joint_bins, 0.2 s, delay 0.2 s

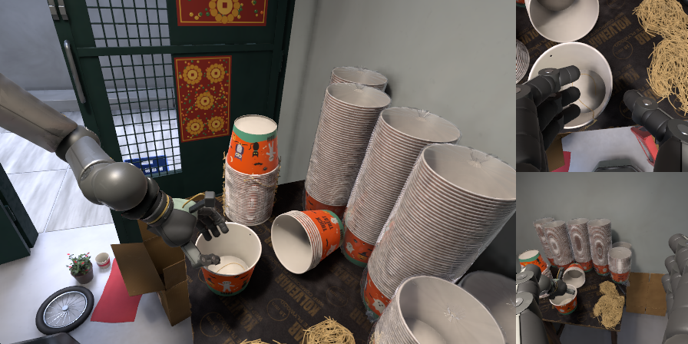R joints 51 23 -3 144 -84 -20 -161, 465 -12 644, 56 82 -7, 83 -56 0, 126, tips 0 -75 145, 23 74 147, 0 74 147, -23 74 147. L joints -6 37 -7 125 17 -94 125, 498 428 226, 44 45 -78, 56 -81 -15, 45, tips 0 32 145, 23 -30 146, 0 -30 146, -23 -30 146. Torso joints 793. Camera 738 102 716, -35 73 -59, 87 48 8

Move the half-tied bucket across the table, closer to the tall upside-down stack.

128 128 128 128 128 128 128 255 128 128 128 128 128 128 128 128 128 128 128 128 129 128 117 106 131 150 133 79 128 127 128 128 129 128 128 129 128 128 129 128 128
